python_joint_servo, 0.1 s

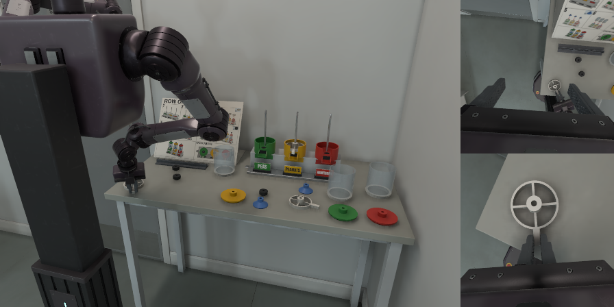R joints 41 13 -96 93 -45 -60 111, 313 90 878, 30 17 -94, 51 -86 0, 11. L joints 129 31 -130 81 -78 34 132, 559 250 1259, 0 0 -100, 0 -100 0, 110. Torso joints 912. Base. Camera -627 -586 1491, 88 26 -39, 28 -96 -2
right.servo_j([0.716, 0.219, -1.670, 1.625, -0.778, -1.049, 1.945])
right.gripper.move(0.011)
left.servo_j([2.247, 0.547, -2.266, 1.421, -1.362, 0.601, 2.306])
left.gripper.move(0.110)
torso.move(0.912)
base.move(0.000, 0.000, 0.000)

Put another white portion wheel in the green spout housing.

right.servo_j([0.719, 0.228, -1.649, 1.647, -0.821, -1.056, 1.970])
right.gripper.move(0.000)
